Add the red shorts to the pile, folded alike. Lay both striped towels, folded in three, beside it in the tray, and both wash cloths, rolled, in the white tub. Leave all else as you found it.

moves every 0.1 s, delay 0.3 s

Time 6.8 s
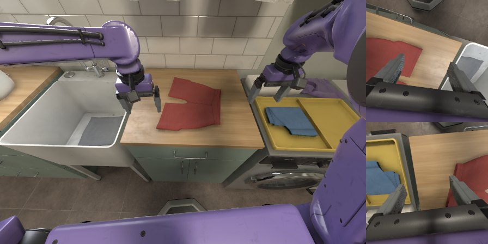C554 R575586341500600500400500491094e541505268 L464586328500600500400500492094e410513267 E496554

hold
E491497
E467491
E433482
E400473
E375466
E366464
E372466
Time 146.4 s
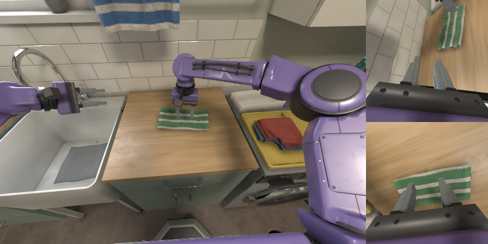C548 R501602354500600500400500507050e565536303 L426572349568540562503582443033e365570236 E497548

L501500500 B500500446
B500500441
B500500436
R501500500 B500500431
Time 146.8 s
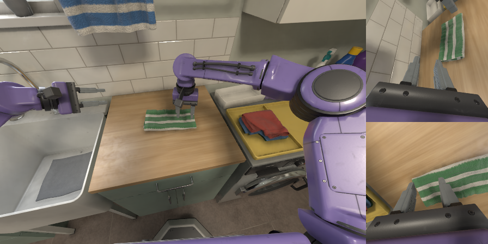C548 R501602354500600500400500507050e566536302 L426572349568540562503582443033e365570238 E497548

L501499500 B501500426
B501500422
R501500500 B500500419
L501500500 B500500417
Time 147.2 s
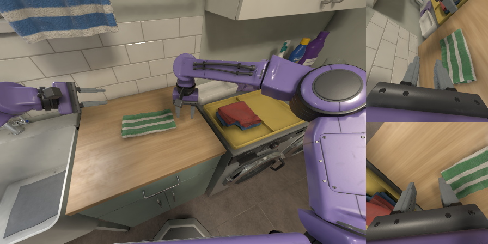C548 R501602354500600500400500507050e564536304 L426572349568540562503582443033e365570234 E497548

R501499499 B500500415
B501500413
B500500412
B501500411
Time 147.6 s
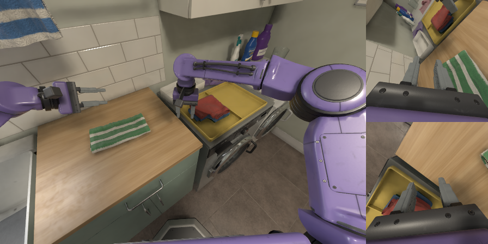C548 R501602354500600500400500507050e566536302 L427572349568540562503582443033e365570238 E497548

L501500500 B500500412
B500500413
B500500414
B501500416
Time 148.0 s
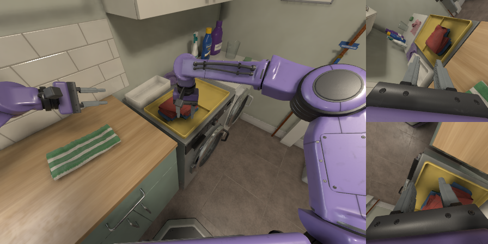C548 R501602354500600500400500507050e566536301 L427572349568541562503582443033e365570238 E497548

B501500419
B500500422
B500500426
B500500430
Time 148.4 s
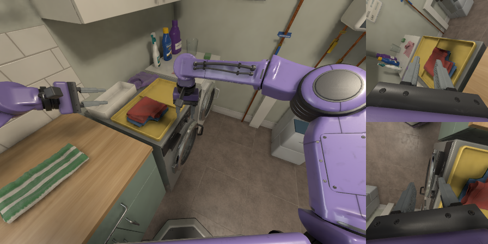C548 R501602354500600500400500507050e566536302 L427572349568541562503582443033e365570238 E497548

L499499499 B500500435
B500500440
B501500446
R499500499 B501501452
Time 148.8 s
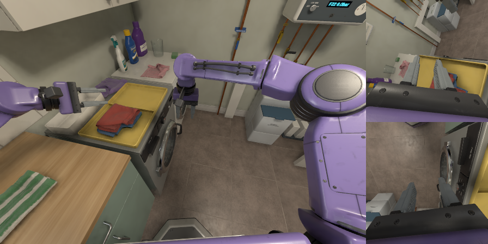C548 R501602354500600500400500507050e566536302 L427572349568541562503582443033e365570238 E497548

L499500499 B500501458
B500501465
R499499499 B500501472
B500501479
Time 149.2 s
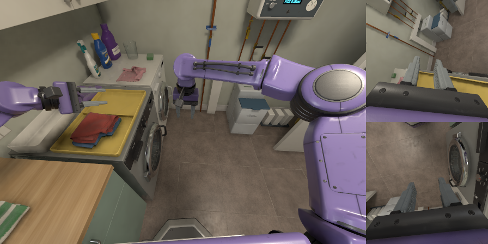C548 R501602353500600500400500507050e566536301 L426572349568541562503582443033e365570238 E497548

B500501486
R499500500 L499500499 B501501493
B505501498
B517501500
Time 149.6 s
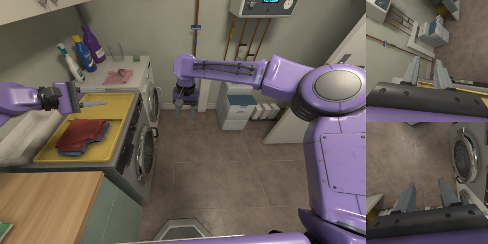C548 R501602354500600500400500507050e566535302 L426572349568541562503582443033e365570238 E497548

B532500499
B546500495
B555500493
B560500495
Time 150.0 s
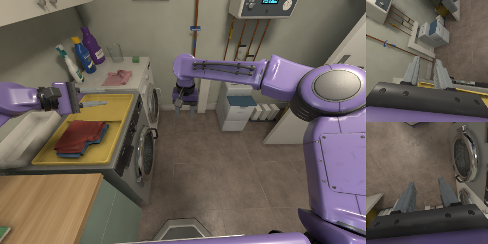C548 R501602354500600501400500507050e566536304 L426571349567540562503582444033e365570239 E497548

B560499495
B556499495
B547499496
B534499498
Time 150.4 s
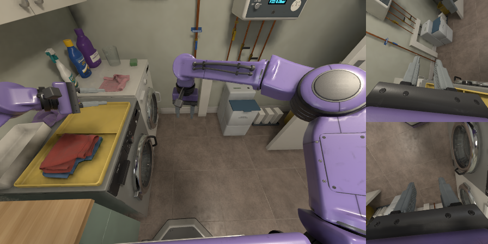C548 R501603353500600500400500507050e566535301 L426572349568541562503582443033e365570237 E497548

B519499498
B506499501
B500499507
B499499516
